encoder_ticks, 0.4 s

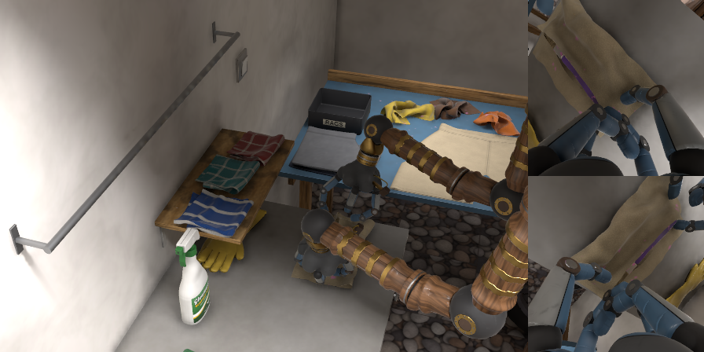R joints 86 -10 -60 104 14 -96 -27, 543 -283 963, 21 31 -93, 98 -1 22, 64, tips 0 -24 165, -26 0 109, 0 60 179, 16 0 140. L joints -3 7 -22 88 25 -83 24, 547 -75 935, 0 -42 -91, -100 1 0, 51, tips 0 24 172, -27 0 110, 0 -46 183, 15 0 140. Torso joints 671. Base. Camera 279 1205 2206, 27 -76 -59, -95 -32 -1
3022,1937,1369,3229,2203,959,1746,64,0,-24,165,-26,0,109,0,60,179,16,0,140,2013,2123,1796,3044,2334,1105,2324,51,0,24,172,-27,0,110,0,-46,183,15,0,140,671,0,0,2048

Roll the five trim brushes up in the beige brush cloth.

3022,1937,1370,3229,2203,959,1746,64,0,-25,165,-26,0,113,0,60,179,23,0,129,2013,2123,1796,3044,2334,1105,2324,43,0,25,169,-26,0,114,0,-36,183,21,0,129,671,0,0,2048
